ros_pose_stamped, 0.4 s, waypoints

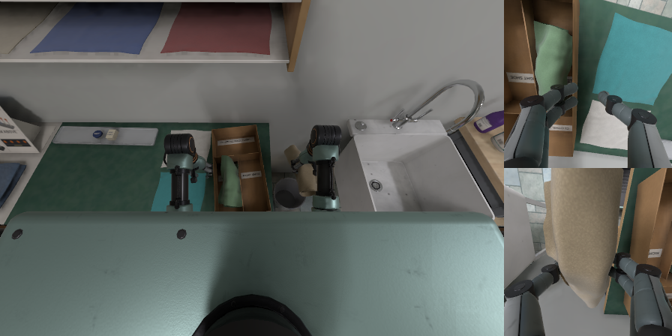R 408 -220 193, 0 0 -100, -12 99 0, 55, tips 0 -42 145, 12 30 147, -12 30 147. L 383 219 182, 0 0 -100, -15 99 0, 29, tips 0 24 145, 12 -23 146, -12 -23 147. Base. Head 0 66. Camera 113 1 854, 41 0 -91, 0 -100 0
right_pose: {position: {x: 0.4076, y: -0.2202, z: 0.1929}, orientation: {x: 0.059, y: -0.998, z: -0.002, w: 0.000}}
right_gripper: {position: 0.0551}
right_thumb: {thumb_x: 0.0000, thumb_y: -0.0423, thumb_z: 0.1452}
right_index: {index_x: 0.0115, index_y: 0.0296, index_z: 0.1467}
right_middle: {middle_x: -0.0115, middle_y: 0.0304, middle_z: 0.1468}
left_pose: {position: {x: 0.3832, y: 0.2188, z: 0.1820}, orientation: {x: 0.074, y: -0.997, z: 0.000, w: 0.002}}
left_gripper: {position: 0.0295}
left_thumb: {thumb_x: 0.0000, thumb_y: 0.0236, thumb_z: 0.1454}
left_index: {index_x: 0.0115, index_y: -0.0228, index_z: 0.1464}
left_middle: {middle_x: -0.0115, middle_y: -0.0231, middle_z: 0.1468}
base: {forward: 0.0000, left: 0.0000, turn_left: 0.000}
head: {pan: 0.000, tilt: 1.149}

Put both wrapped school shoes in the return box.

right_pose: {position: {x: 0.4076, y: -0.2213, z: 0.1933}, orientation: {x: 0.060, y: -0.998, z: -0.004, w: 0.002}}
right_gripper: {position: 0.0407}
right_thumb: {thumb_x: 0.0000, thumb_y: -0.0211, thumb_z: 0.1415}
right_index: {index_x: 0.0115, index_y: 0.0123, index_z: 0.1422}
right_middle: {middle_x: -0.0115, middle_y: 0.0144, middle_z: 0.1429}
left_pose: {position: {x: 0.3832, y: 0.2175, z: 0.1823}, orientation: {x: 0.074, y: -0.997, z: -0.001, w: 0.003}}
left_gripper: {position: 0.0299}
left_thumb: {thumb_x: 0.0000, thumb_y: 0.0244, thumb_z: 0.1454}
left_index: {index_x: 0.0115, index_y: -0.0235, index_z: 0.1465}
left_middle: {middle_x: -0.0115, middle_y: -0.0235, middle_z: 0.1462}
base: {forward: 0.0001, left: 0.0042, turn_left: 0.000}
head: {pan: 0.000, tilt: 1.146}
